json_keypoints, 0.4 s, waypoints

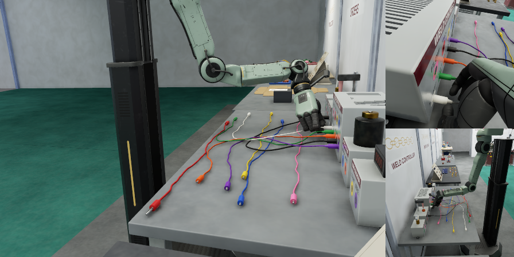R 608 8 29, 44 3 -90, -25 -96 -16, 11, tips 23 34 129, 23 77 130, 8 52 90, -14 49 80. Base. Camera 410 -1217 364, -23 94 -25, 97 23 -5
{"arm": {"points": [554.7, 5.0, 136.4, 611.9, 23.3, 31.3, 604.2, -6.3, 26.5], "thumb": [23.2, 34.5, 128.5], "index": [23.4, 76.7, 130.4], "middle": [8.3, 52.4, 89.8], "ring": [-13.6, 48.6, 80.0]}, "base": [0.0, 0.0, 0.000]}

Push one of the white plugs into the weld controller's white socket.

{"arm": {"points": [535.0, -10.7, 157.8, 593.0, 3.4, 52.6, 583.7, -25.6, 48.1], "thumb": [22.6, 35.6, 128.6], "index": [22.9, 77.3, 130.5], "middle": [8.3, 52.5, 90.0], "ring": [-13.5, 48.6, 80.2]}}
